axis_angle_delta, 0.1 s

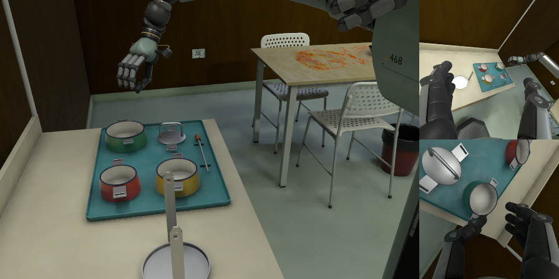R 634 -528 174, 41 39 -83, 60 57 56, 33, tips 0 -13 145, 23 38 147, 0 38 147, -23 38 147. L 412 130 531, 66 -62 -43, -50 -79 37, 126, tips 0 76 145, 23 -74 147, 0 -74 147, -23 -74 147. Base. Camera 700 544 565, -24 -84 -48, -96 27 0

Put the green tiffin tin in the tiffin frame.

right position: 0.0 0.0 -0.7; gripper: 3.4; thumb: 0.0 0.0 0.0; index: 0.0 0.1 0.0; middle: 0.0 0.1 0.0; ring: 0.0 0.1 0.0
left position: 0.0 0.0 0.0; rotation: 0.24 0.97 0.01 0.1
base: 0.0 0.0 0.0
